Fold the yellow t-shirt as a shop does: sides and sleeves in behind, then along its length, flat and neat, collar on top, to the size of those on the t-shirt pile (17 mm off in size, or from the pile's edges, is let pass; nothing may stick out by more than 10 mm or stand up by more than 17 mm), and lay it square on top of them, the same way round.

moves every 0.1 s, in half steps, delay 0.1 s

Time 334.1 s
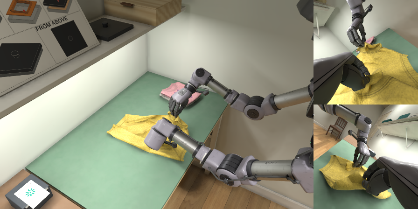C537 R528708501477595480428469438000t516547621i522560625m505558625r489553622l470555610e617679479 L509721468505596527484527405000t516455621i521442626m505444625r489449621l471448610e568680391

L485476479496500501500
L485478479496500501500
L483482478496500501500
L480484475496500501500
L477486472496500501500
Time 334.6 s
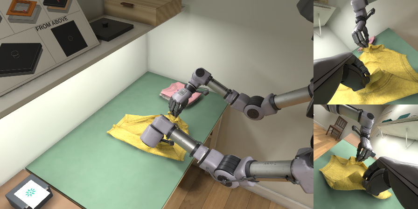C537 R528708501477595480428469438000t516547621i522560625m505558625r489553622l470555610e617679479 L505715462504597523484523404000t516455621i521442626m505444625r489449621l471448610e566680390

L477486472496500501500
L477488472496500501500
L476490470496500501500
L478494470496500501500
L479496471496500501500
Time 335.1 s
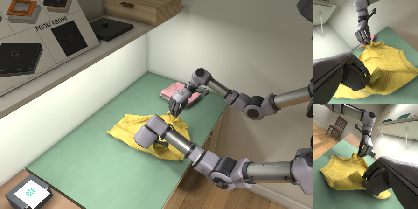C537 R528708501477595480428469438000t516547621i522560625m505558625r489553622l470555610e617679479 L498712455503598519484519403000t516455621i521442626m505444625r489449621l471448610e561678386

L483500472496500501500
L483504472494500500500
L483508472494500500500
L485512475496500501500
L486516477496500501500
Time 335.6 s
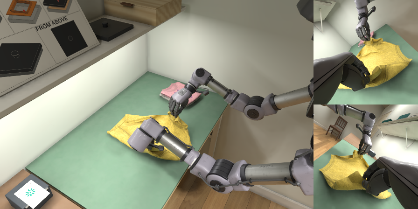C537 R528708501477595480428469438000t516547621i522560625m505558625r489553622l470555610e617679479 L493712447502599514484515402000t516455621i521442625m505444625r489449621l471448610e557677383

L489518480496500501500
L491516483496500501500
L494514486
L495508490498500501500
L497506495
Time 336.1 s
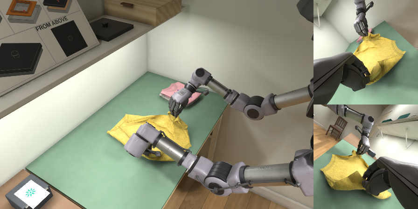C537 R528708501477595480428469438000t516547621i522560625m505558625r489553622l470555610e617679479 L490716441502599511484511402000t516455621i521442625m505444625r489449621l471448610e555677380

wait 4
L500500500
hold
L499500498
L497502495498500499500
L497504491
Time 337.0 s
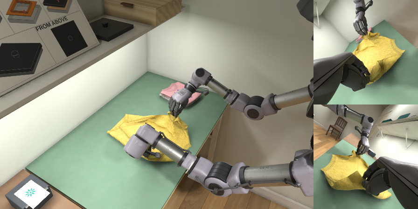C537 R528708501477595480428469438000t516547621i522560625m505558625r489553622l470555610e617679479 L490717440502599510484510402000t516455621i521442625m505444625r489449621l471448610e555677380

L495504488496500501500
L495508482494500500500
L494510479493500502500
L494512479491500502500
L494512479489500501500
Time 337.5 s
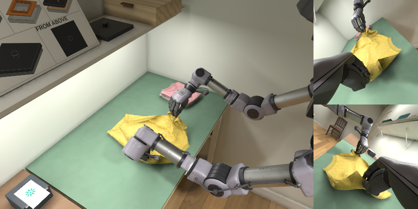C537 R527708501477595480428469438000t516547621i522560625m505558625r489553622l470555610e617679479 L488719436501600505484505401000t516455622i521442625m505444625r489449622l471448610e554677379

L493512481489500503500
L495512482489500503500
L496514484487500502500
L496516484487500502500
L497514489487500502500
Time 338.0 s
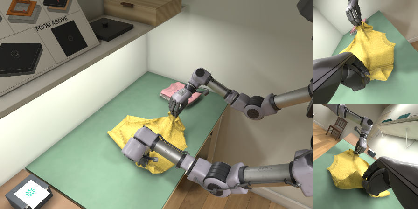C537 R528708501477595480428469438000t516547621i522560625m505558625r489553622l470555610e617679479 L487723431499600494484494402000t516455621i521442625m505444625r489449622l471448610e554677379

L499514489487500502500
L500510494491500502500
L499506496496500501500
hold
hold
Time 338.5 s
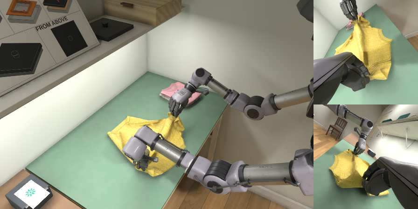C537 R528708501477595480428469438000t516547621i522560625m505558625r489553622l470555610e617679479 L487726428498599486484486402000t516455621i521442625m505444625r489449622l471448610e554676381

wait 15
R500502500
R500506500501500498500
R502510501503500497500 L499500502
R502514501506500495500 L501500502
R504520501507500492500 L501500502502500499500
R504524499507500490500 L501500502
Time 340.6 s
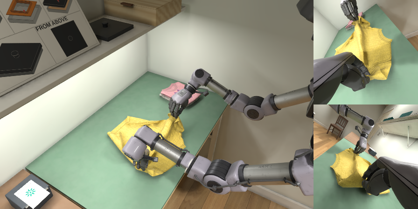C537 R528710502479596482427472438000t516547621i522560625m505558625r489553622l470555610e616679478 L487725429498599486484486402000t516455621i521442625m505444625r489449622l471448610e554676381

R504524499509500490500 L501500502502500501500
R504526499510500488500 L503500503504500501500
R504526499510500488500 L503502503504500499500
R502526499512500489500 L501502502
R502524499512500487500 L501500504502500499500
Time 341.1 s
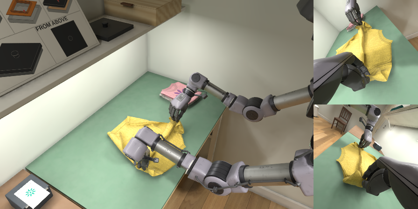C537 R529717502489599490425485436000t516547621i522560625m505558625r489553622l470555610e614679475 L487726429498599489484489402000t516455621i521442625m505444625r489449621l471448610e555677380

R502524499512500487500 L503500505
R501522498510500486500 L503500503504500499500
R501522498510500486500
R501516496509500490500 L501500502
R501512498509500492500 L501498502502500501500
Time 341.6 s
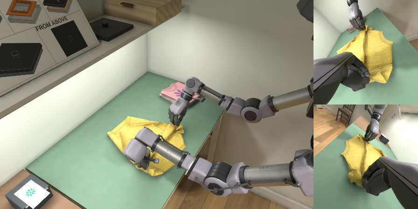C537 R530723502501600500424501435000t516547621i522560625m505558625r489553622l470555610e610677472 L488726430499600492484492402000t516455621i521442625m505444625r489449621l471448610e555677380

R501508498506500493500m500492497 L501500502
R501504498
hold
Rl500499500
hold
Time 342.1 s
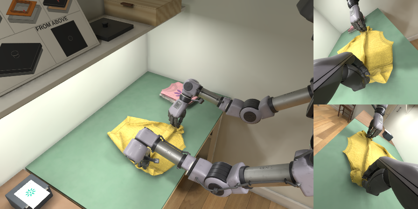C537 R531725501505600504424506435000t516547621i522560625m505558625r489553622l470555610e608676470 L488726431499600493484493402000t516455621i521442625m505444625r489449621l471448610e555677380

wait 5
R498500499 L502498501
R497498497499500502500 L501496502502502499500
R495494494496500505500 L502494507507502498500
R494492492494500507500 L503492509511502499500
R491492489491500508500 L507492512511504497500
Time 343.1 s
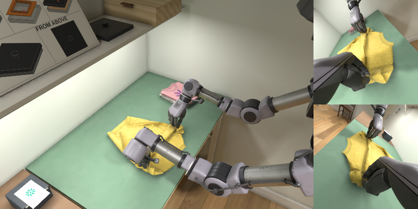C537 R530725501503600503424504435000t516547621i522560625m505558625r489553622l471554610e609677470 L488725432499600495483495402000t516455621i521442625m505444625r489449621l471448610e555677379

R489492486491500510500 L508492515513504498500
R488494484490500512500 L507492519515502498500
R486496483490500512500i499483494 L509496519513502498500
R484500483491500510500 L509500519514500496500
R485502481491500510500 L510502522514500496500
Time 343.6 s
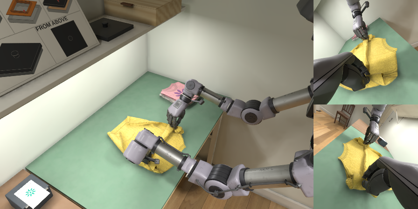C537 R527723497494600495424492435000t516547621i522559625m505558625r489553622l471554610e610678470 L490723436501600507480507402000t516455621i521442625m505444625r489449621l471448610e555678378

R483506478493500510500t503519490r500499500 L510506522511500497500
R485510479493500508500m500492496 L510510522511500499500
R486508483494500507500 L508510521509500498500t503480490
R488506486494500505500t503519491 L507508519507500498500
R492506491497500503500 L505504512506500500500
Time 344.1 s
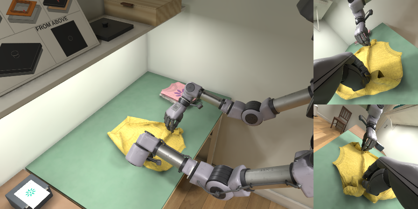C537 R522724491486598488425482436000t516546621i521559626m505557625r489552622l471554610e610679469 L493725443504598518480518404000t516455621i521442625m505444625r489449621l471448610e556679378

R493504494499500504500 L504504507
R494502492t501512495i499488495m500495497r500502500l500502500 L503502509t502487494i499512495m500505497r500498500l500498500
R492500491t500499500i499494498m500498499r500504500l499504500 L502498513t500499500i500506498m500501499r500495500l499496500
R491498495t499486503i500502499m500504500r499507500l498509500 L501498511t499512503i500497500m500495500r499493500l498490500
R493500496t499488503i500499499m500501500r500505500l499505500 L502500507t499511503i500500499m500498500l499494500
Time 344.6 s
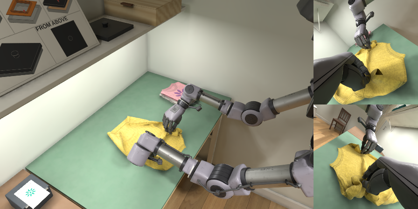C537 R520725489484598487426479436000t516546621i522559626m505558625r489555622l470556610e609678468 L494725446504598520480521404000t515456622i521442625m505443625r489446621l470445610e557679380

R495502494t499484503i500504500m500505500r499507500l499505500 L502500507t500514502i500496500m500495500r499493500l499493500
R495502494t500489501i501506500m500506500r499508500l499506500 L502500507t500511501i501493500m500494500r499492500l499494500
R495500496i501507500m500507500r499508500l499507500 L501500504i501492500m500493500r499491500l499494500
R495498496498500501500t501500500i500501500m500501500r500501500l500501500 L501500504502500499500t500499500i500499500m500499500r500499500l500499500
R495500494t500499500i500502500m500502500r500502500l500502500 L502500507t500501500i500499501m500498501r500498500l500498500
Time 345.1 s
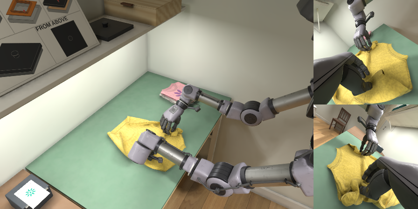C537 R518725488484598486426479436022t515528624i522565625m505565625r488566622l468567610e608677468 L495725448504598521481521404023t515472625i522434625m505435625r488434621l468434610e557679381

R493500494497500503500t500498500i500502500m500502500r500502500l500502500 L503500509504500499500i500499500m500498500r500499500l500498500
R490500491496500505500 L504500514506500500500t500503500i500497500m500497500r500497500l499496500
R488500490496500505500 L504502514507500498500t500501500i500499500m500499500r500499500l500499500
R486500490494500507500i500501500m500501500r500501500 L504500516507500498500t500502500i500498500m500499500r500498500l500498500
R486498490494500507500t500499500i500501500m500501500r500501500l500501500 L504498516509500498500m500499500
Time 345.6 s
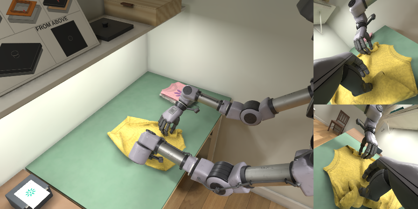C537 R516725486481597484426475437026t515526624i522567625m505567625r487568622l467568610e608677468 L496726451505597525481525405025t515473625i522433625m505433625r487433621l468432610e557678381

R490498491496500505500 L504498516509500498500
R491498489496502505500t500499500i500501500m500501500r500501500l500501500 L504498514507500498500m500499500
R490492491494502505500l500501500 L502492513506498500500t500501500i500499500m500499500r500499500l500499500
R490484493496504505500t500499500i500501500m500501500r500501500l500501500 L503484511506496500500m500499500
R493478496497506503500 L502478507504496499500t500501500i500499500m500499500r500499500l500499500
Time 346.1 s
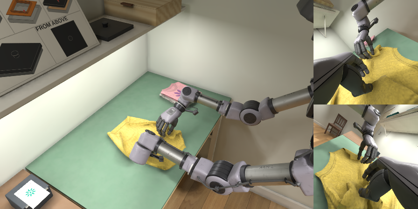C537 R513724483475595479427468439029t515525624i522568625m505569625r487569622l467569610e607677467 L496724455506595532482532407028t515475625i522432625m505432625r487431621l467431610e557679382

R497476495498506501500t500499500i500501500m500501500r500501500l500501500 L503474503502494499500t500501500i500499500m500499500r500499500l500499500
R502472499499508502500t500499500m500501500r500501500l500501500 L502472501500492500500t500501500i500499500m500499500r500499500l500499500
R508470502499508502500t500498500i500502500m500501500r500501500l500502500 L502472494500492500500t500502500i500499500m500499500r500499500l500499500
R514470502500510500500t500499500m500501500r500501500 L504472487500490500500i500499500m500499500r500499500l500499500
R516470503500512500500t500498500m500501500r500501500 L503468482500488500500i500499500m500499500r500499500l500499500
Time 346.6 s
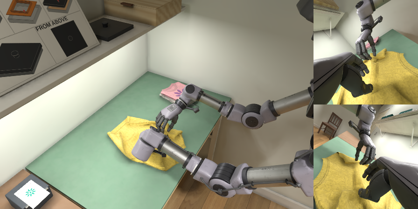C537 R513717482472594479425466444031t515524624i523570625m505570625r487570622l467571610e610680464 L497717456505594534487534407031t515476625i523430625m505430625r487430622l467430610e560681381

R522466504500514500500t500499500m500501500r500501500 L506466479500488500500i500499500m500499500r500499500l500499500
R527466506500516500500i500501500m500501500r500501500l500501500 L506466473500488500500t500501500i500499500m500499500r500499500l500498500
R529466509500516500500t500499500m500501500r500501500 L507466471500486500500i500499500m500499500r500499500
R529468509498514499500m500501500r500501500l500501500 L505468470500488500500t500501500i500499500m500499500r500499500
R526470510500514500500 L504470472500490500500t500501500i500499500m500499500
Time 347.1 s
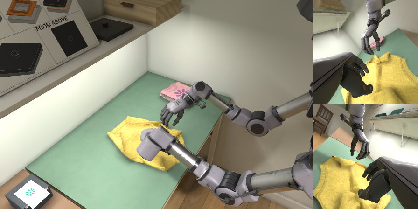C537 R519708484470594484418466455034t515522624i523572625m505571625r487572622l467572610e616687460 L498708449500594534498534406034t515477625i523429625m505429625r487428622l467428610e566687377

R522478509500510500500 L503478476500490500500
R515484505500508500500 L503486482
R510490503 L503490490501496498500
R504496501
hold
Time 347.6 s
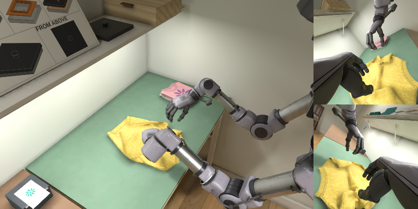C537 R524702486468594486414465463035t515522624i523572625m505572625r487572622l467573610e620690458 L499703444498594534506534406035t514478624i523428625m505428625r487428622l467427610e568690373

hold
hold
hold
B492501500
B478503499
B463506499
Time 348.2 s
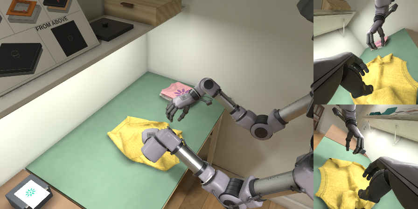C537 R524702486468594486414465462035t515522624i523572625m505572625r487572622l467573610e621690457 L499702444498594534506534406035t514478624i523428625m505428625r487428622l467427610e569690372

B452508498
B445509498
B444509498
B448508498
B456507499
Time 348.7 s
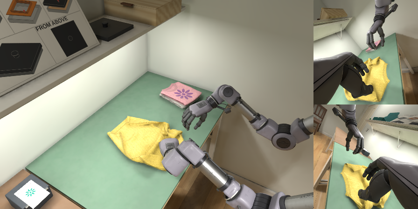C537 R545703469468594486414466463035t515522624i523572625m505572625r487572622l467573610e641690441 L520703427499594534505534406035t514478624i523428625m505428625r487428622l467427610e589690356

B469505499
B484502499
hold
L494496505
hold
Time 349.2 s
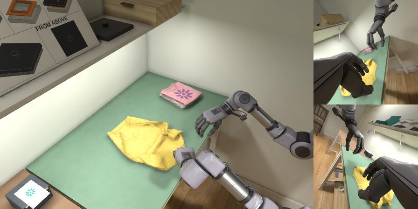C537 R557703460468594487414465463035t515522624i523572625m505572625r487572622l467573610e653690431 L532703418499594534505534406035t514478624i523428625m505428625r487428622l467427610e600690347

hold
hold
hold
hold
hold
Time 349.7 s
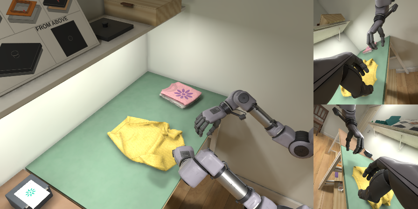C537 R557703461468594487414465463035t515522624i523572625m505572625r487572622l467573610e652690432 L531703419499594534505534406035t514478624i523428625m505428625r487428622l467427610e599690347

R497502503501502498500 L499502504498498499500t501499500i500501500m500501500r500501500l500501500
R492506506m500499500r500499500 L495506509498496499500
R483510509501504496500t500504500i500499500 L491510516496492501500t501496500
R475514515504508493500t500501500i500500501r500498500l500499500 L489516524492488500500t500498500i500501500m500502500r500501500l500501500
R467520521505510489500t500501500l500498500 L484520533488482498500t500497500m500501500r500501500l500501500
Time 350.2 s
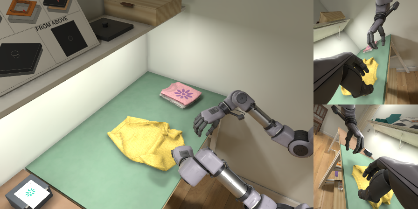C537 R554704462470595488412468465033t515523624i523571625m505571625r487571622l467573610e649688432 L530704421497595532509532406032t515476624i523429625m505429625r487429622l467428610e600689351

R462526524506512487500t500505499i500497500m500498500r500498500l501497500 L480524538488480498500t500494499i500504500m500503500r500502500l500502500
R459528525506514487500t500501500 L480530540486478498500t499500500i500502500m500502500r500502500
R457530525504514487500t500504500i500496499m500499500r500498500 L480532540486478498500t500497500r500502500l500502500
R460532523504512487500t500499501i500499500m500499500l500499500 L482530539486480498500t500502500i500501500
R464530523503510488500t500501500i500499500l500499500 L482530534486482498500m500501500r500501500l500502500
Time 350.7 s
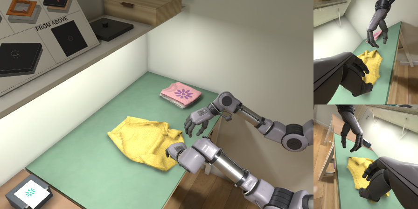C537 R545711468480598494406479474028t515526624i522569625m505569625r487569622l467570610e641681434 L525711430495598520526521406027t515473624i522432625m505432625r487431622l467430610e601684361

R470530518503510488500t501506499i500497500m500497500 L486530527488484498500
R475530513503510488500t500501500i500501500m500500501 L487530521490488497500
R483530509503508490500t500499500i500500501m500499500 L491530516490490497500
R486530506502506492500i500501500 L492528512490492497500
R490530505504504493500 L495530509492494498500
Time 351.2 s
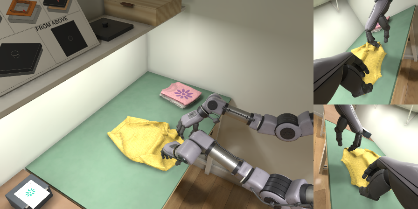C537 R538719473491600498402491481025t515528624i522568625m505568626r487568622l467569610e633670438 L521719436497600509539510408027t515474624i522432625m505433625r487432621l467432610e599678369

R491526503502504492500 L494526507494496498500
R491524502502504494500 L497526503494496498500
R493520502501502496500 L497520503496498499500
R496518499501502496500 L499518502496498499500
R498514499 L500516500
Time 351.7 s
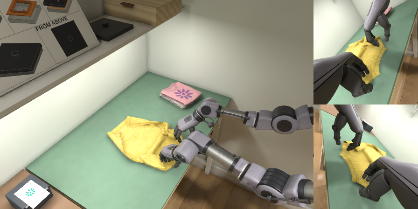C537 R536727474497600499401497485026t515527624i522568625m505567625r487568622l467569610e627661441 L520727438499600503543503410027t515474624i522432625m505433625r487432621l467432610e597673371

R498510499 L499510502
hold
L500502500
R500500500
hold
